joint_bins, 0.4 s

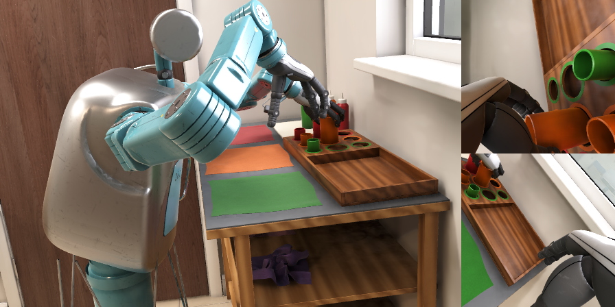R joints 136 58 -70 125 100 -86 42, 480 -180 218, 0 0 -100, 87 50 0, 96, tips 15 -12 123, 21 106 124, 4 106 125. L joints 95 53 -59 130 40 -93 13, 605 255 99, 40 53 -75, -81 59 -2, 45, tips 15 -17 124, 21 -77 125, 4 -76 125. Torso joints 71. Base. Camera 405 -1194 442, -6 96 -28, 100 4 -9

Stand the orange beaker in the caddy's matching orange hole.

128 128 128 128 128 128 128 255 128 128 128 128 128 128 128 128 128 123 129 126 129 123 131 130 79 128 128 128 128 128 128 128 128 128 128 128 128 128
